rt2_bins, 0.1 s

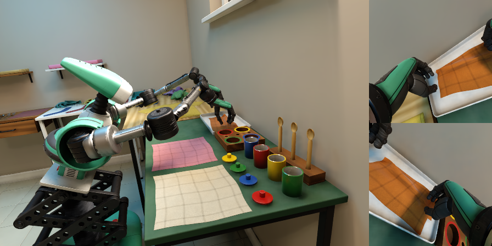R 753 -9 826, 6 0 -100, 100 -1 6, 21, tips 15 29 124, 21 65 125, 4 65 125, -12 63 122, -28 65 109. L 772 181 865, 0 0 -100, -100 5 0, 25, tips 15 -27 124, 21 -66 125, 4 -67 125, -12 -67 121, -28 -69 110. Base. Camera 376 -1005 1189, 16 94 -31, 97 -20 -11

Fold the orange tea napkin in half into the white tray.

0 128 128 128 128 129 129 188 128 128 128 128 128 128 128 128 128 128 128 128 128 128 128 128 128 128 128 128 128 188 128 128 128 128 128 128 128 128 128 128 128 128 128 128 128 128 128 128
